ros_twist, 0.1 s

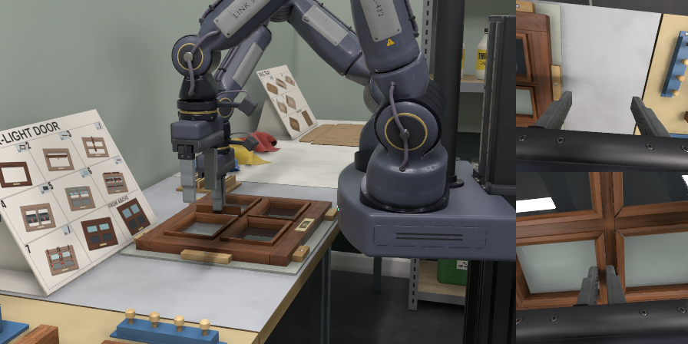R 445 -96 54, -3 -1 -100, 21 98 -2, 11. L 415 264 182, 0 0 -100, 21 98 0, 80. Base. Camera 200 1331 460, 11 -97 -22, -99 -11 -1

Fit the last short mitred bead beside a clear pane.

right_twist: {linear: {x: 0.001, y: 0.001, z: -0.010}, angular: {x: 0.01, y: 0.04, z: 0.00}}
right_gripper: {position: 0.000}
left_twist: {linear: {x: 0.000, y: 0.000, z: 0.000}, angular: {x: 0.00, y: 0.00, z: 0.00}}
left_gripper: {position: 0.080}
cmd_vel: {linear: {x: 0.000, y: 0.000}, angular: {z: 0.00}}
